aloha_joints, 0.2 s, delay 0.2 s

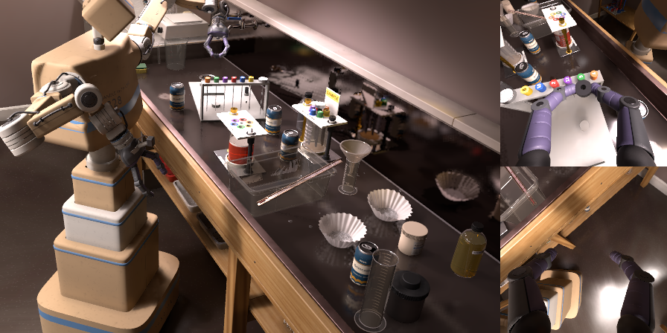R joints 102 81 -70 118 -84 4 -139, 414 -419 209, 54 17 -82, 3 -98 -18, 84, tips 0 -51 146, 0 50 146. L joints 4 124 -34 74 -27 95 130, 281 523 277, 20 -77 -61, -97 -26 0, 18, tips 0 17 145, 0 -17 145. Torso joints 470. Base. Camera 970 -1658 1059, -19 84 -50, 96 26 7
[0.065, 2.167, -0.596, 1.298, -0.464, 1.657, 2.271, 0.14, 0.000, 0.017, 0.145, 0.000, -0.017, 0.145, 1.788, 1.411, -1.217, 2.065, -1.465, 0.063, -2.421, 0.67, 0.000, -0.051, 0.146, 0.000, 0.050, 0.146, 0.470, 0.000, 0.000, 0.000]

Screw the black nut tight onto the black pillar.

[0.063, 2.165, -0.595, 1.297, -0.463, 1.658, 2.270, 0.02, 0.000, -0.002, 0.136, 0.000, 0.011, 0.131, 1.788, 1.412, -1.217, 2.065, -1.465, 0.064, -2.421, 0.67, 0.000, -0.051, 0.146, 0.000, 0.050, 0.146, 0.470, 0.000, 0.000, 0.000]
